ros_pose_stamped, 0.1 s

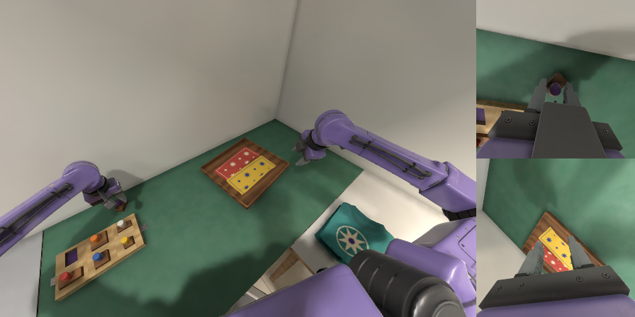R 466 -385 185, 41 -5 -91, -89 20 -41, 49. L 584 332 41, 16 6 -98, 33 -94 0, 36. Base. Camera 127 -25 618, 66 -22 -72, -32 -95 0
right_pose: {position: {x: 0.4656, y: -0.3847, z: 0.1847}, orientation: {x: -0.614, y: 0.761, z: -0.149, w: 0.147}}
right_gripper: {position: 0.0486}
left_pose: {position: {x: 0.5843, y: 0.3322, z: 0.0414}, orientation: {x: -0.982, y: -0.169, z: -0.086, w: 0.015}}
left_gripper: {position: 0.0358}
base: {forward: 0.0000, left: 0.0000, turn_left: 0.000}

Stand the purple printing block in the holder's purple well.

right_pose: {position: {x: 0.4653, y: -0.3851, z: 0.1849}, orientation: {x: -0.614, y: 0.761, z: -0.149, w: 0.147}}
left_pose: {position: {x: 0.5839, y: 0.3321, z: 0.0373}, orientation: {x: -0.982, y: -0.169, z: -0.087, w: 0.015}}
base: {forward: 0.0001, left: 0.0000, turn_left: 0.000}
